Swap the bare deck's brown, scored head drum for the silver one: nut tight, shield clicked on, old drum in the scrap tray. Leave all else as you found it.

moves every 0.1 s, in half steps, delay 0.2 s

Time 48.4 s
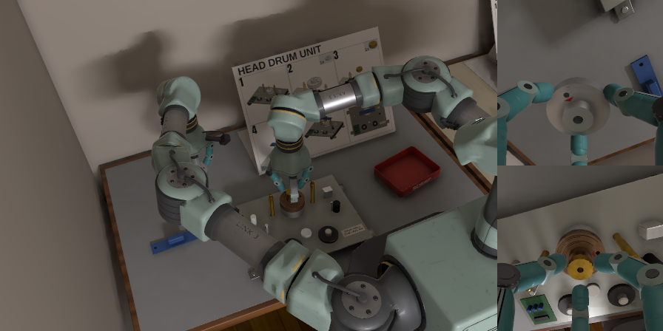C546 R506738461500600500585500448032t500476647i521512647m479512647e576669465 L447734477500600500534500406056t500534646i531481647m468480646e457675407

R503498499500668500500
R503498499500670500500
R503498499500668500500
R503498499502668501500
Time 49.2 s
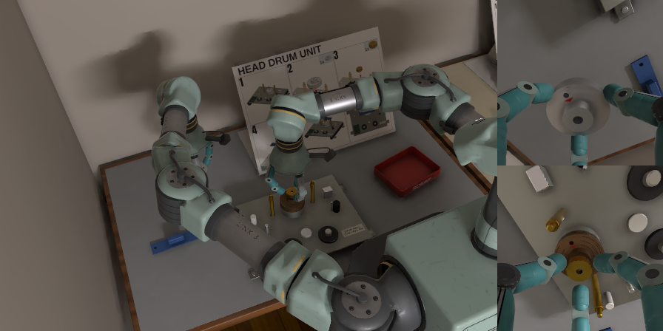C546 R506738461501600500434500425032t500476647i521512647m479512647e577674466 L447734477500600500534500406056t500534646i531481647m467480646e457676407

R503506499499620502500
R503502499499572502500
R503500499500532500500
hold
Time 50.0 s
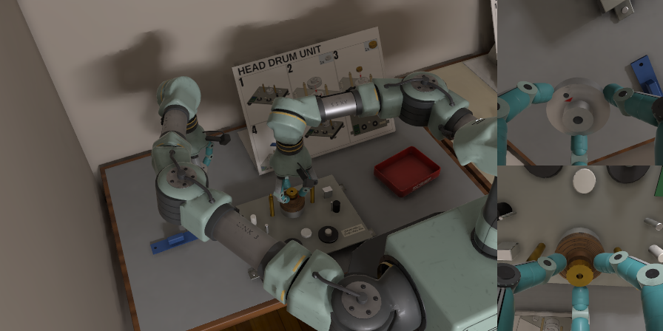C546 R506740461500600500401500512032t500476647i521512647m479512647e577680467 L447734477500600500534500406056t500534646i531481647m467480646e457676407

Rt500505500i495497500m505497500
Rt500506500i495497500
R504498497500498500500t500501500i495497500m501499499
R504498497500490500500t500502499i498499499m504498498
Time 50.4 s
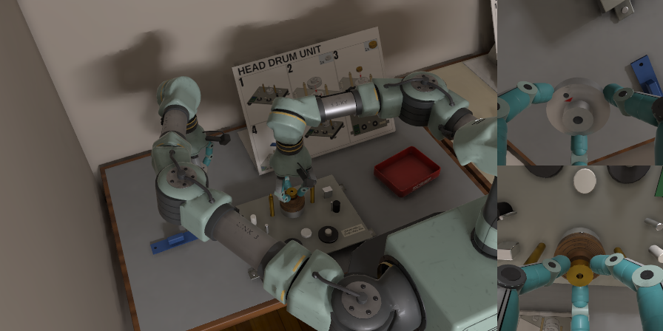C546 R506740461500600500401500512024t500481647i517510647m482510648e577679467 L447734477500600500534500406056t500534646i531481647m467480646e457676407

R503498499500450500500t500507497i493496496m511494495e495506497
R503498499500404500500t500511495i489493493m515491493
R504496497500364500500
R504496497500342500500m514493493
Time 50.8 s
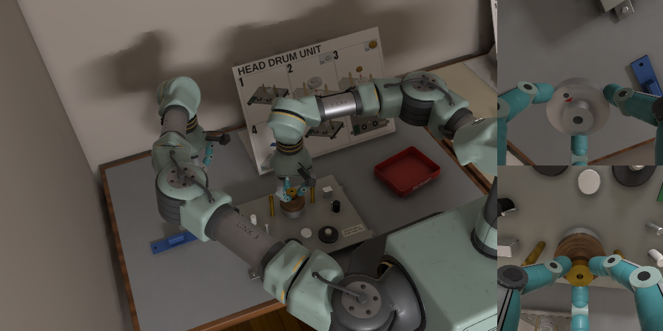C546 R506740461501600499400501501021t500482647i515509647m483510647e577679467 L447734477500600500534500406056t500534646i531481647m467480646e457676407

R504494497500334500500t500510495i489492494m515493493
R502494496500332500500t500511495i487491493m517492492
R502494496500332500500t500513494i486490492m518491491
R504494497500332500500i485490491m519491490
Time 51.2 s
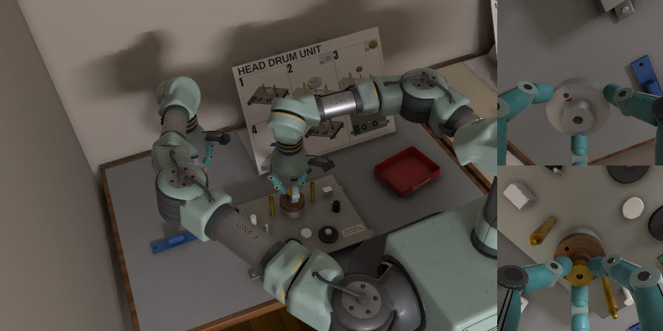C546 R506740461501600500429500430020t500482647i514509646m483509647e577677466 L447734477500600500534500406056t500534646i531481647m467480646e457676407

R504494497500332500500m518491490
R504494497500332500500t500514493
R504494497500332500500
R504494497500330500500
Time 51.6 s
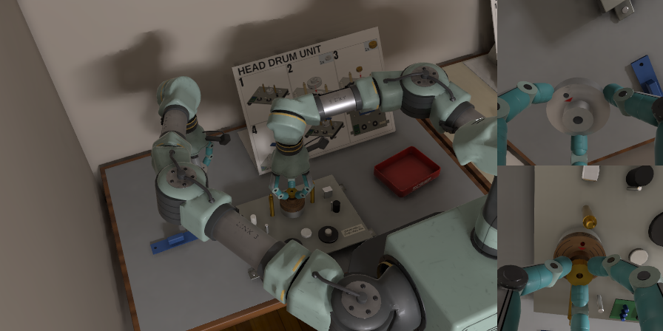C546 R506740461501600500508500400020t500482647i515508646m484509647e576673466 L447734477500600500534500406056t500534646i531481647m467480646e457675407

R504494497500330500500
R502494496500332500500 Li481508494m519508494
R502492496500332500500
R502492496500332500500
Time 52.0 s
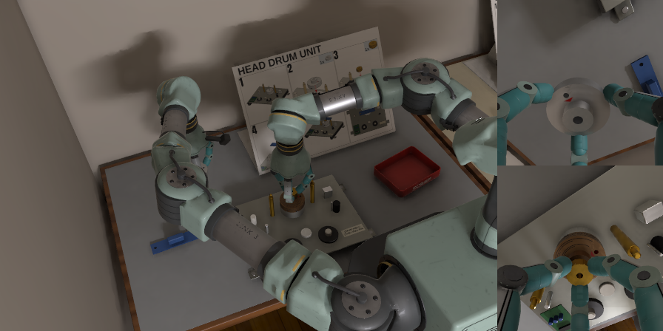C546 R506740461500600500581500442020t500482647i515508646m484509647e576670465 L447734477500600500534500406056t500534646i531481647m467480646e457675407

R504492497500332500500
R504492497500332500500
R504492497500332500500
R504492497500330500500
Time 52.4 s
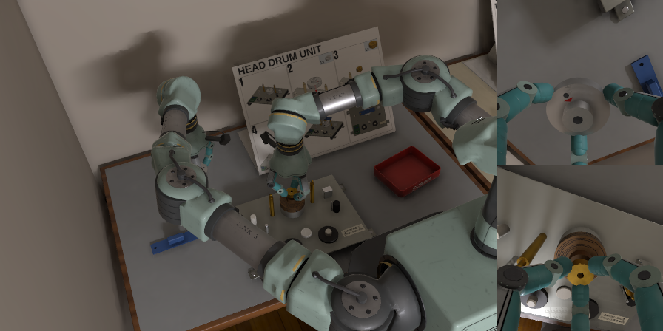C546 R506740461500600500597500524020t500483646i515509646m485509647e576668464 L447734477500600500534500406056t500534646i531481647m468480646e457675407

R504492497500330500500
R504492497500330500500
R504492497500332500500
R504492497500340500500
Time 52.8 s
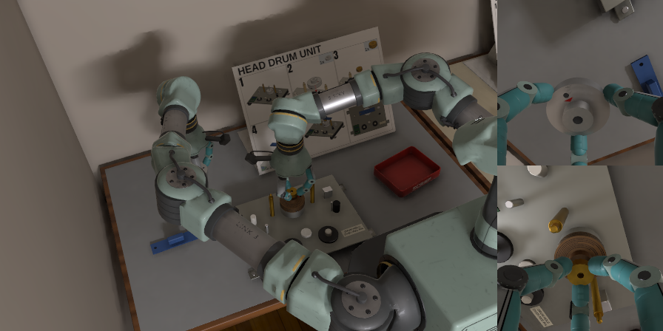C546 R506740461500600500544500590020t500483646i515509646m485509647e576666464 L447734477500600500534500406056t500534646i531481647m468480646e457675407

R504494497500380500500
hold
R503498499500468500500
Rt500511495i485492492m514491492
